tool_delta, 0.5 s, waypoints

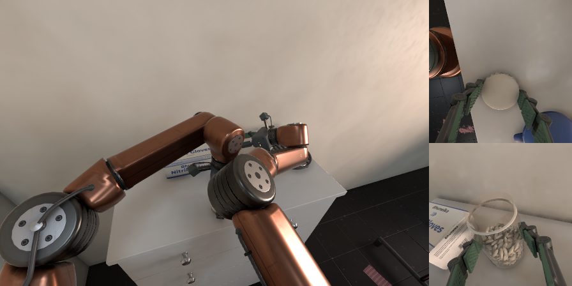R 88 492 633, -70 50 51, 59 0 80, 75. L 23 519 343, 0 100 0, 12 0 99, 71. Camera 543, 0 62 78, 100 0 0

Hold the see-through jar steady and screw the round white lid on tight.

R522493484500500500490 L511503483500500500491
